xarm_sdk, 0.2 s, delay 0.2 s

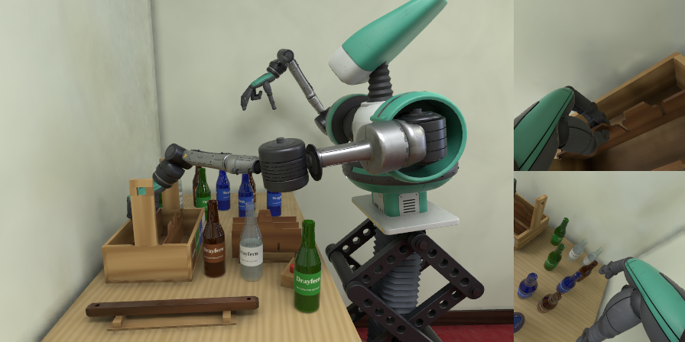R 362 -437 1200, 0 0 -100, 100 0 0, 96, tips 15 -12 123, 23 106 124, 6 106 125, -10 40 66, -21 39 60. L 701 17 897, 4 -5 -100, -100 -6 -4, 0, tips 15 -39 124, 23 -52 126, 7 -53 126, -11 -43 56, -22 -42 51. Base. Camera 411 916 1238, -3 -98 -21, -100 3 -1
right.set_servo_cartesian([362.3, -437.4, 1200.1, -179.9, 0.0, 90.0])
right.set_gripper_position(850)
right.move_thumb(15.0, -12.3, 123.0)
right.move_index(23.3, 105.5, 124.3)
right.move_middle(6.1, 106.3, 125.3)
right.move_ring(-9.8, 39.9, 66.3)
right.move_little(-21.5, 39.0, 59.8)
left.set_servo_cartesian([700.7, 17.1, 897.0, -177.8, -2.9, -86.5])
left.set_gripper_position(0)
left.move_thumb(15.3, -38.5, 124.1)
left.move_index(23.5, -52.0, 125.6)
left.move_middle(6.8, -53.3, 125.5)
left.move_ring(-10.5, -42.6, 55.7)
left.move_little(-22.2, -41.6, 50.6)
base.move(0.0, 0.0, 0.0)

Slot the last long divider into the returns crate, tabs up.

right.set_servo_cartesian([362.2, -437.5, 1200.0, -179.9, -0.1, 90.0])
right.move_thumb(14.9, -12.0, 123.1)
right.move_index(22.6, 105.6, 124.3)
right.move_middle(5.4, 106.3, 125.3)
right.move_ring(-9.8, 40.2, 66.2)
right.move_little(-21.3, 39.0, 59.8)
left.set_servo_cartesian([699.9, 17.8, 882.1, -177.7, -2.9, -86.5])
left.move_thumb(17.4, -54.3, 118.2)
left.move_index(21.3, -43.0, 122.1)
left.move_middle(5.7, -47.4, 122.3)
left.move_ring(-10.8, -42.8, 55.6)
left.move_little(-21.7, -41.7, 50.9)
base.move(0.0, -0.1, 0.0)
